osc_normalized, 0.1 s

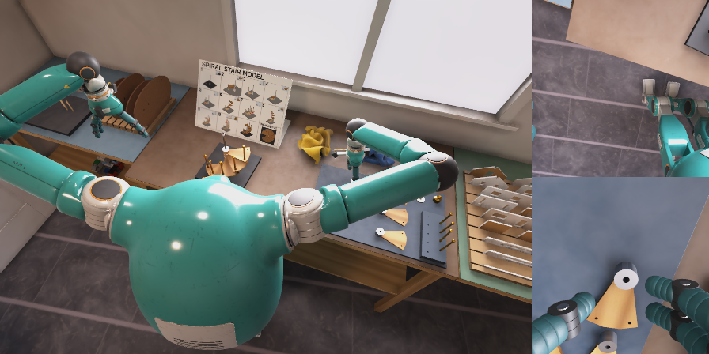R 384 -461 95, 0 -19 -98, 100 0 0, 38, tips 0 -28 146, 12 27 147, -12 27 147. L 322 331 326, 0 0 -100, 0 -100 0, 126, tips 0 75 145, 12 -74 147, -12 -74 147. Base. Camera -289 -164 992, 57 3 -82, 6 -100 0

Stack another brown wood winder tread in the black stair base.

[0.004, -0.028, -0.047, 0.000, 0.000, 0.000, 0.42, 0.000, 0.010, 0.000, 0.000, -0.007, 0.000, 0.000, -0.007, 0.000, 0.000, 0.000, 0.000, 0.000, 0.000, 0.000, -1.00, 0.000, 0.000, 0.000, 0.000, 0.000, 0.000, 0.000, 0.000, 0.000, 0.000, 0.000, 0.000]
